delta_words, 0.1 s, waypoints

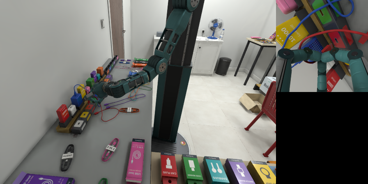R -285 490 703, -76 64 12, 19 39 -90, 0, tips 0 -9 136, 5 3 135, -8 5 137. Base. Camera 580, 1 53 85, 100 -1 0

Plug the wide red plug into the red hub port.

R left 3 down 7 ccw 1 tipleft 1 close 1t500511493i489493491m513492489 B500500500
